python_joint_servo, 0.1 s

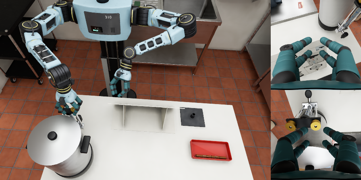R joints 102 17 -101 65 94 -80 -40, 616 -94 1220, 21 -1 -98, 5 100 0, 33, tips 19 -25 131, 19 25 131, -19 24 131, -19 -24 131. L joints 118 53 -126 134 -135 51 -10, 491 117 1198, 66 -25 -71, -35 -94 1, 17, tips 19 17 131, 19 -17 131, -19 -17 131, -19 17 131. Torso joints 899. Base. Camera 1007 219 1984, -57 -1 -82, -5 100 3
right.servo_j([1.785, 0.304, -1.768, 1.129, 1.649, -1.401, -0.703])
right.gripper.move(0.033)
right.move_thumb(0.019, -0.025, 0.131)
right.move_index(0.019, 0.025, 0.131)
right.move_middle(-0.019, 0.024, 0.131)
right.move_ring(-0.019, -0.024, 0.131)
left.servo_j([2.058, 0.922, -2.193, 2.336, -2.352, 0.888, -0.168])
left.gripper.move(0.017)
left.move_thumb(0.019, 0.017, 0.131)
left.move_index(0.019, -0.017, 0.131)
left.move_middle(-0.019, -0.017, 0.131)
left.move_ring(-0.019, 0.017, 0.131)
torso.move(0.899)
base.move(0.000, 0.000, 0.000)

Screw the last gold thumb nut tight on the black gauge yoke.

right.servo_j([1.743, 0.347, -1.698, 1.132, 1.700, -1.371, -1.360])
right.gripper.move(0.034)
left.servo_j([2.057, 0.922, -2.193, 2.336, -2.353, 0.889, -0.167])
left.gripper.move(0.018)
left.move_thumb(0.019, 0.016, 0.131)
left.move_index(0.019, -0.016, 0.131)
